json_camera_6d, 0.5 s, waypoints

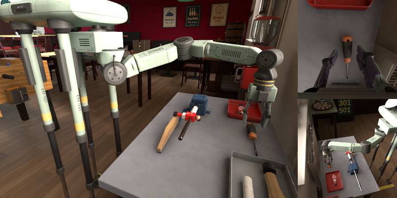R 429 86 681, 1 93 36, 92 14 -38, 53. Base. Camera 1177, -1 -93 -36
{"arm": {"position": [0.429, 0.086, 0.681], "rotation": [0.401, -0.332, 0.854, 0.916, 0.139, -0.376], "gripper": 0.053}, "base": [0.000, 0.000, 0.000]}

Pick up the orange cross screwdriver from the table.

{"arm": {"position": [0.429, 0.126, 0.696], "rotation": [0.401, -0.338, 0.852, 0.916, 0.138, -0.376], "gripper": 0.013}, "base": [0.000, 0.000, 0.000]}
